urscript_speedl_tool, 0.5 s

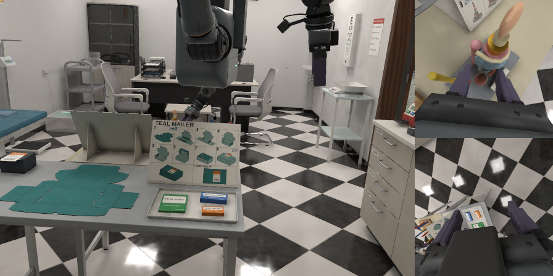R 296 100 956, 16 97 16, -21 19 -96, 94. L -129 543 2082, -57 77 -29, -45 0 89, 49. Base. Camera 681, 1 28 96, 100 -4 0

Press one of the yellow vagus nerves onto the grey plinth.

speedl(in_tool([0.000, 0.000, 0.000, 0.00, 0.00, 0.00]), a=5) # right
rq_move(0) # right
speedl(in_tool([-0.033, 0.000, 0.040, 0.00, 0.00, 0.00]), a=5) # left
rq_move(123) # left
set_base([0.000, 0.000, 0.000])
